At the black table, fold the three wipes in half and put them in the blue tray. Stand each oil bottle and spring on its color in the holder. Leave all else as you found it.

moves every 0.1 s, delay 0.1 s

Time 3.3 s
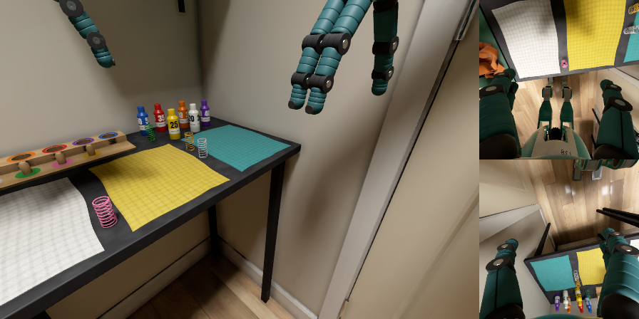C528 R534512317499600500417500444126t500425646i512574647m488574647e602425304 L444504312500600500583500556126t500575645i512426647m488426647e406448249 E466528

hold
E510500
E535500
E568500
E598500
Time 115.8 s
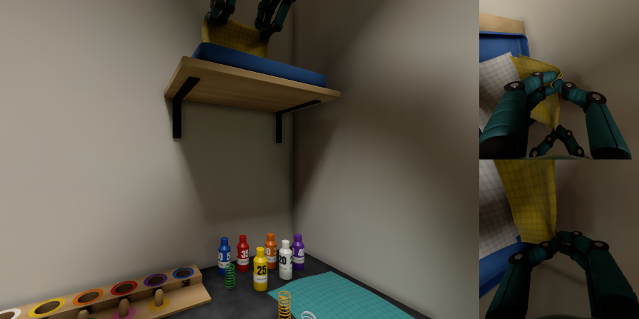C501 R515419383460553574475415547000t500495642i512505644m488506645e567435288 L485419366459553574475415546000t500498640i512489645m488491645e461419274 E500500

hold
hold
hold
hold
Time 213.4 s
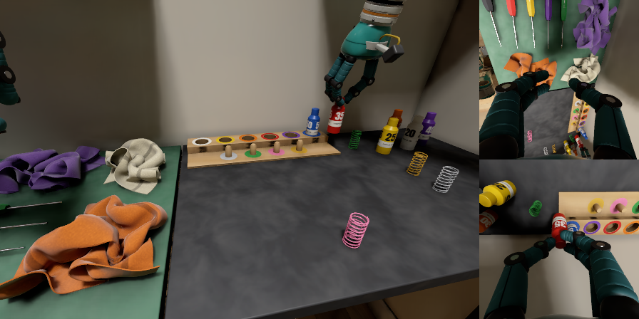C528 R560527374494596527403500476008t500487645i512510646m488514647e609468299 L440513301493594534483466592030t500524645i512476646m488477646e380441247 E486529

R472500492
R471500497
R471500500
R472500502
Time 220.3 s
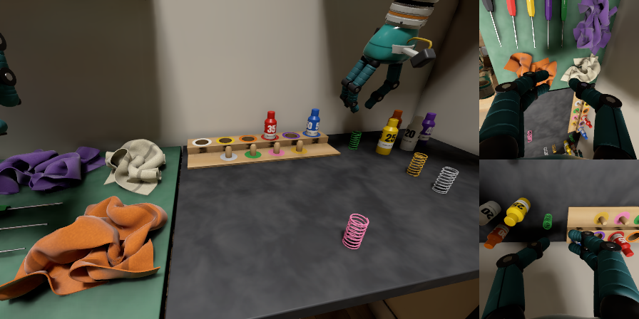C528 R570528367493596527403500476028t500477645i512522646m488522647e618465291 L440513301493594534483466592030t500524645i512476646m488477646e380442247 E486529

R532503497
R527504498
R521504500e505495494
R515506502e502495497
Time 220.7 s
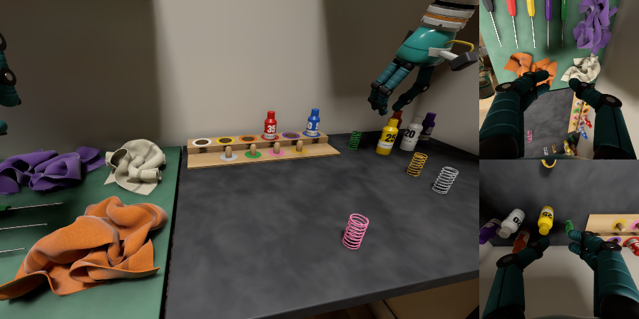C528 R583529365493596527403500476028t500477645i512522646m488522647e623463284 L440513301493594534483466592030t500524645i512476646m488477646e380442247 E486529

R511508502e501500499
R507509502
R504512501
R501508502
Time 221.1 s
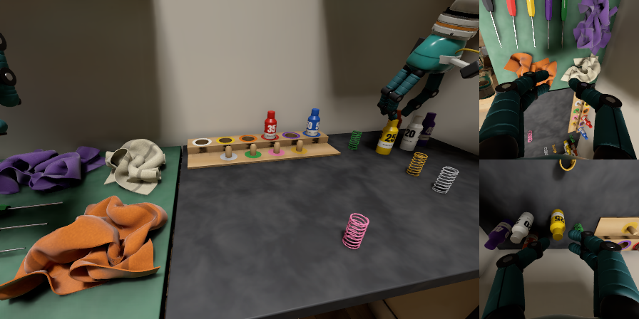C528 R589532366493596527403500476028t500477645i512522646m488522647e624462283 L440513301493594534483466592030t500524645i512476646m488477646e380442247 E486529

R500509501
R500508500
R500507500
R500504500
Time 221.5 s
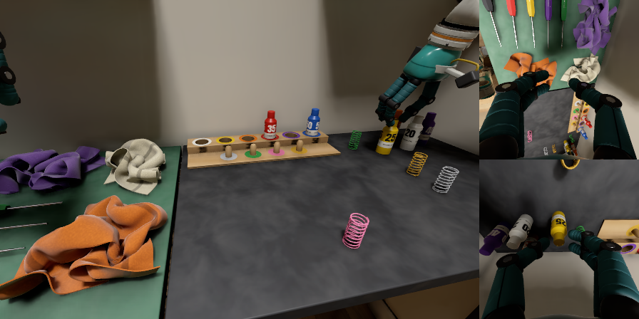C528 R589536366493596527403500476028t500477645i512522646m488522647e624464284 L440513301493594534483466592030t500524645i512476646m488477646e380442247 E486529

hold
hold
Rt500503500i500496500m500496500
Rt500504500m500495500
Rt500504500i500496500m500495500
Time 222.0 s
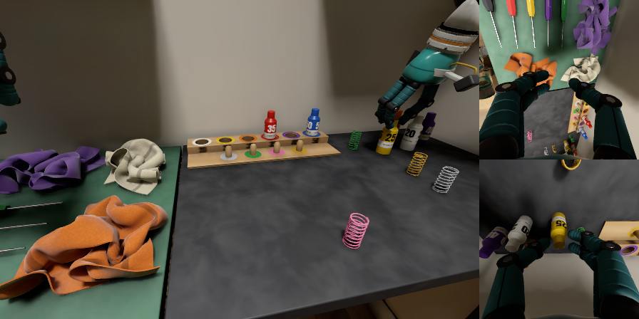C528 R589537366493596527403500476025t500478645i512520646m488521647e624464284 L440513301493594534483466592030t500524645i512476646m488477646e380442247 E486529

R501500500t500504500i500496500m500495500
Rt500504500i500496500m500495500
Rt500504500i500496500m500495500
Rt500504500i500496500m500495500
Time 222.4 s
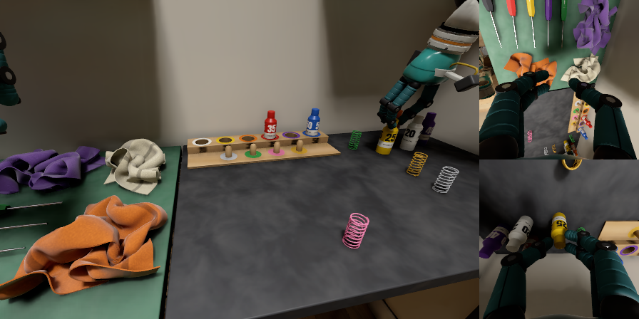C528 R589537366493596527403500476015t500483645i512516646m488515647e624464284 L440513301493594534483466592030t500524645i512476646m488477646e380442247 E486529

Rt500504500i500496500m500495500
Rt500499500i500496500m500500499
Ri500495500m500500499
Ri500495500
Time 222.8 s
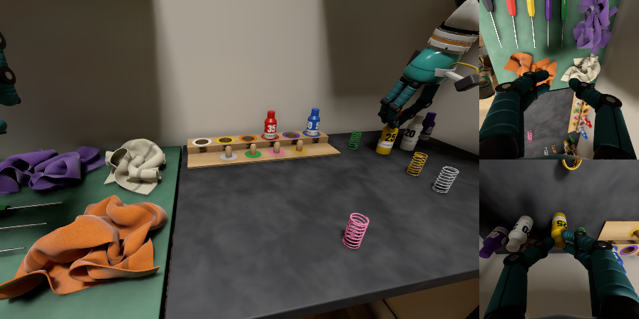C528 R589537366493596527403500476011t500484646i512511646m488514647e624464284 L440513301493594534483466592030t500524645i512476646m488477646e380442247 E486529

Ri500495500
Rt500504499i500499499m500498499
Rt500506498i500499499m500496499
Ri500500499m500497499
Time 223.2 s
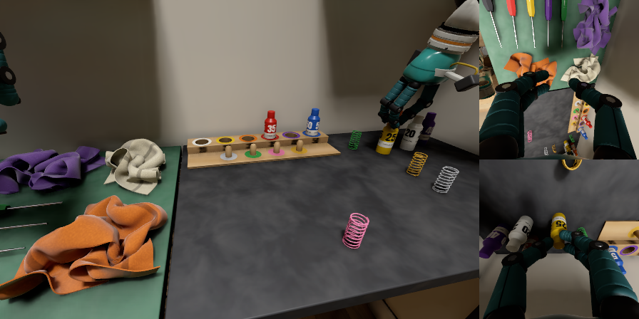C528 R589537366493596527403500476010t500484645i512509647m488513646e624464284 L440513301493594534483466592030t500524645i512476646m488477646e380442247 E486529

Ri500499499
Ri500497499m500496499
Rt500505498
Ri500497499m500495499
hold
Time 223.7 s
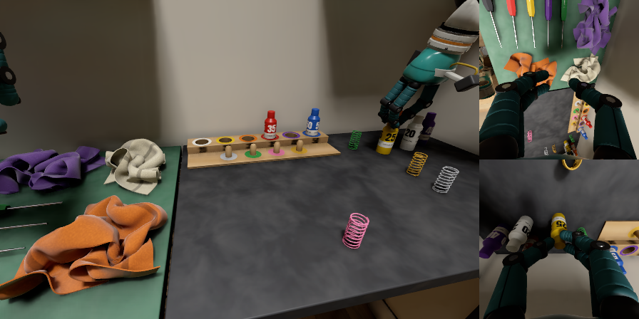C528 R589537366493596527403500476009t500485645i512509646m488513646e624464284 L440513301493594534483466592030t500524645i512476646m488477646e380442247 E486529

hold
hold
R499497499
R499494498
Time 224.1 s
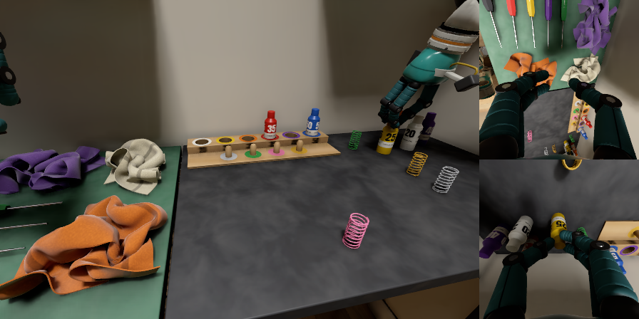C528 R589537366493596527403500476009t500485645i512509646m488513647e624464284 L440513301493594534483466592030t500524645i512476646m488477646e380442247 E486529

R498491498
R496490497
R492489495
R489489494t500505499m500494498
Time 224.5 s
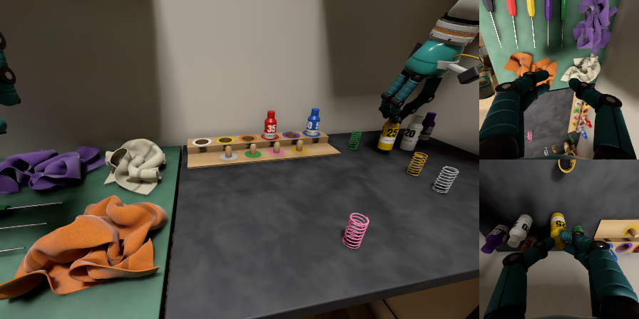C528 R588533365493596527403500476009t500485645i512509646m488513647e624463283 L440513301493594534483466592030t500524645i512476646m488477646e380442247 E486529

R482489493
R477490492
R473492492
R471495493
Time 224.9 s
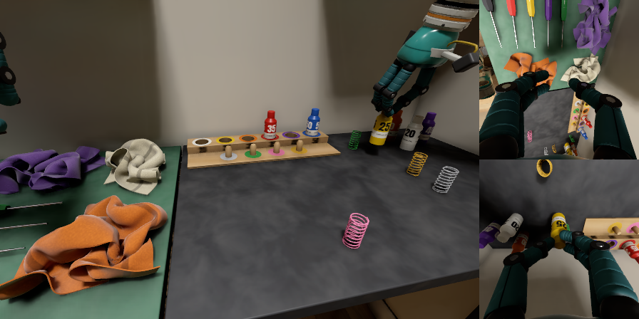C528 R579529362493596527403500476009t500485645i512509646m488513647e624461284 L440513301493594534483466592030t500524645i512476646m488477646e380442247 E486529

R469497495
R468498496
R467498497
R465498498e485505516
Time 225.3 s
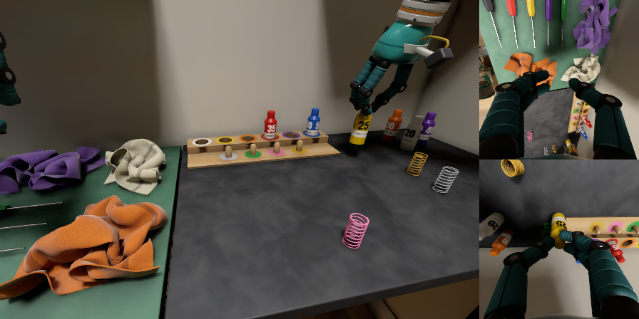C528 R566527359493596527403500476009t500485645i512509646m488513647e620463288 L440513301493594534483466592030t500524645i512476646m488477646e380442247 E486529

R464499499e482505517
R462499500
R462499500
R462501499
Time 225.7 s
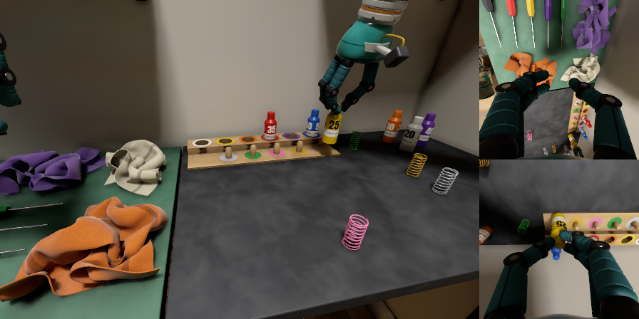C529 R550528358494596527403500476009t500485645i512509646m488513647e613467294 L440514301493594534483466592030t500524645i512476646m488477646e380442247 E486529

R462499500
R462499501
R462500501
R462500502
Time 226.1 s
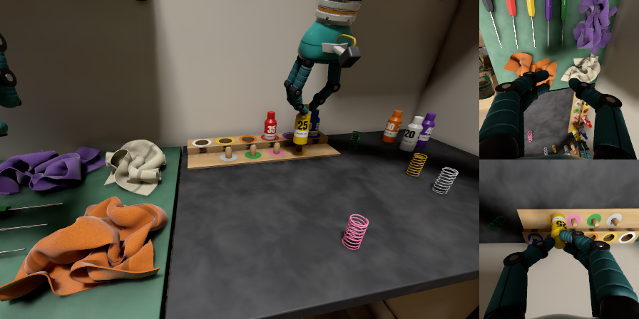C528 R533527359494596527403500476009t500485645i512509646m488513647e602471303 L440513301493594534483466592030t500524645i512476646m488477646e380442247 E486529

R463500502
R465500503
R467500504e471500511
R468500506
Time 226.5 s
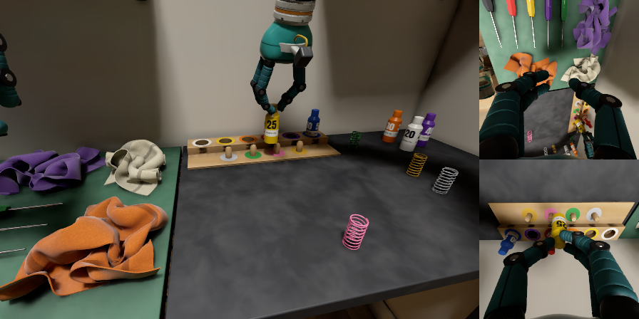C528 R517527360494596526403500476009t500485645i512509646m488513647e588473309 L440513301493594534483466592030t500524645i512476646m488477646e380442247 E486529

R469500508
R471500510
R474501512
R476501512i500498499m500493497
